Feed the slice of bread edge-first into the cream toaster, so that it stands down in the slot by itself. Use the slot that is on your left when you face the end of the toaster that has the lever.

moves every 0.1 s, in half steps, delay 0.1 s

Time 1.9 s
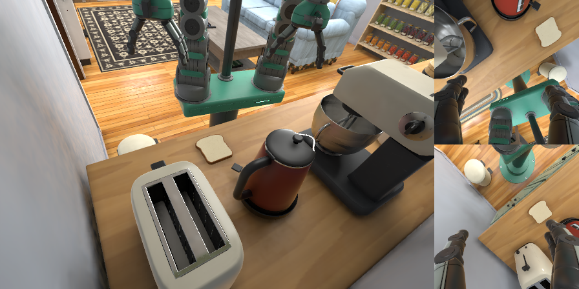C548 R470571390500600500599500485126t500425646i512574647m488574647e478499453 L568571403500600500401500515126t500575645i512426647m488426647e580502464

hold
R508510497t500506500i500494500m500494500
R523524490t500512500i500489500m500489500
R543542481500498500500i500489500m500489500
R560560474500496500500t500510499i500490499m500490499
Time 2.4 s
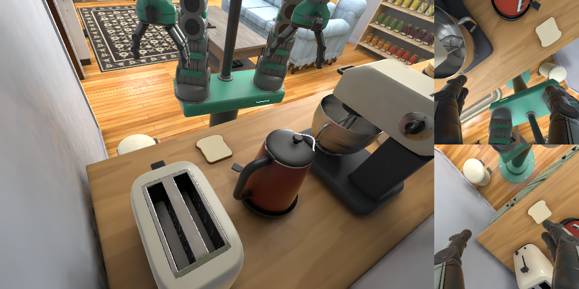C548 R473575389500600500599500484115t500433646i512566647m488566647e479499452 L567571403500600500401500515126t500575645i512426647m488426647e580502464

R568570471500496500500t500507500i500489500m500489500
R573574465498496500500t500506500i500489500m500489500
R573576467498496498500t500505500i500488500m500488500
R573576467498494498500t500506500i500489500m500489500
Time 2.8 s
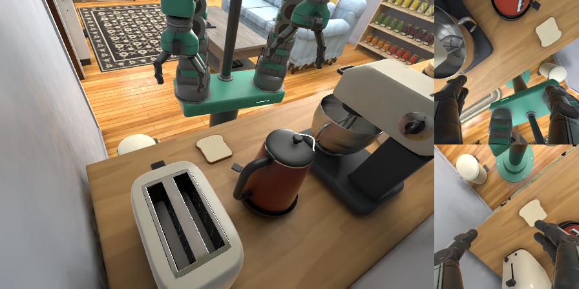C548 R487590382499600501599501487094t500442646i512553647m488553647e487503444 L567571403500600500401500515126t500575645i512426647m488426647e580502464

R572578469t500507500i500489500m500489500
R570582471498496500500t500508500i500488500m500488500
R564586471498496498500t500509500i500488500m500488500e547534455
R560590474498496498500t500509500i500488500m500488500e544538451
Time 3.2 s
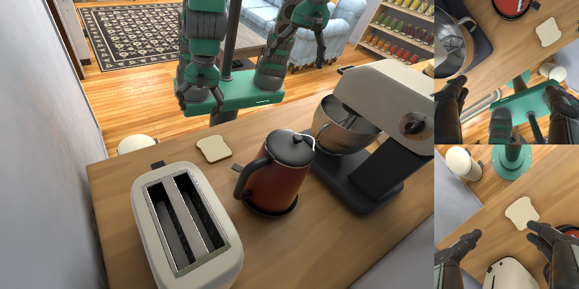C548 R502606376499600501600501491073t500450646i512540647m488540647e496509434 L567571403500600500401500515126t500575645i512426647m488426647e580502464

R552592476498496498500t500509500i500488500m500488500e538540451
R547592481t500509500i500495500m500495500e533542454
R537576483t500511500i500494500m500494500e527536462
R527556488498498500500t500512500i500497500m500497500e518528471
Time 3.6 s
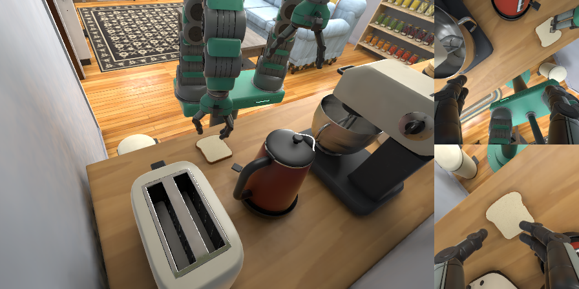C548 R512625372500600501600500493051t500461646i512529647m488529647e505518423 L567571403500600500401500515126t500575645i512426647m488426647e580502464

R515534493498498500500t500501500i500498500m500498500e509516485
R506514498t500507498i500493498m500493498
Rt500504500i500499500m500499500
Rt500508499i500496499m500496499
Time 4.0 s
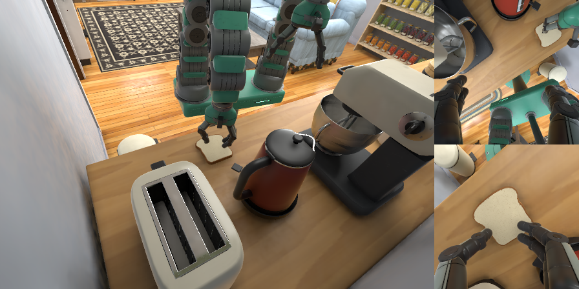C548 R515631370500600500600500494039t500469645i512524646m488524646e508522419 L567571403500600500401500515126t500575645i512426647m488426647e580502464

Rt500499501i500503501m500503501
R500510500t500502500i500501500m500501500
R500528500t500500501i500502500m500502500
R502538500t500501500
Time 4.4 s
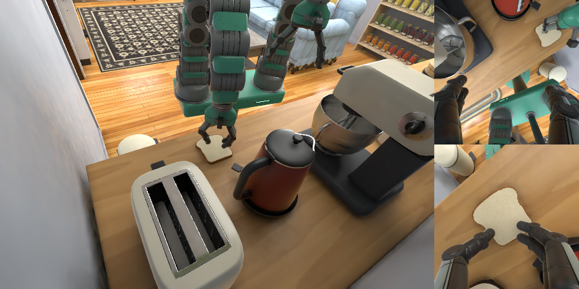C548 R515633370500600500600500494036t500472646i512525646m488525646e508522419 L567571403500600500401500515126t500575645i512426647m488426647e580502464

R502538502i500501500m500501500
R491528509
R476512520
R463502533
